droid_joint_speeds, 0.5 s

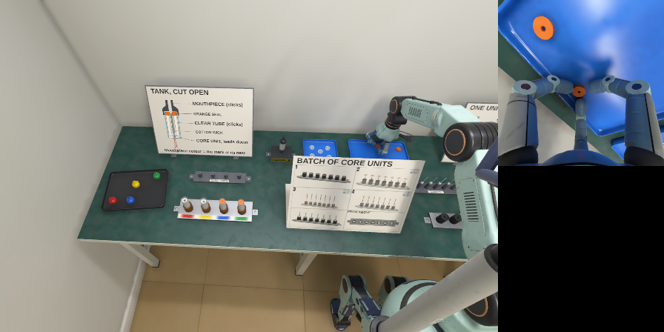R joints -3 51 65 -1 55 -114, 608 34 8, -1 0 -100, -46 89 0, 27, tips 0 -21 132, 19 11 133, -18 11 133. Torso joints 218. Base. Camera -142 571 996, 54 3 -84, 3 -100 -2

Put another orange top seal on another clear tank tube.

[0.00, 0.00, 0.00, 0.00, 0.00, 0.00, 0.89, 0.000, 0.012, 0.000, -0.011, -0.006, 0.000, 0.009, -0.006, 0.000, 0.000, 0.000, 0.000, 0.000]
